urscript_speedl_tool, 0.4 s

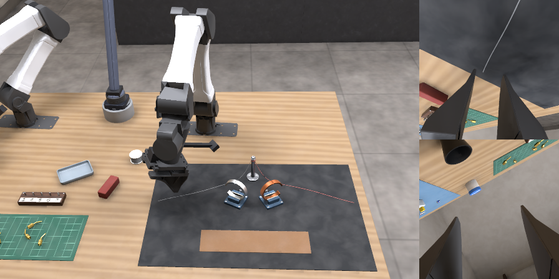R -688 752 967, 17 46 -87, 95 -32 2, 75. L -126 821 822, -34 93 -12, 39 2 -92, 32. Camera 870, -3 63 77, 100 4 0

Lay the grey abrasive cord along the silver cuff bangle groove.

speedl(in_tool([0.000, 0.000, 0.000, 0.00, 0.00, 0.00]), a=5) # right
rq_move(0) # right
speedl(in_tool([0.007, 0.002, 0.066, 0.04, 0.32, 0.00]), a=5) # left
rq_move(146) # left
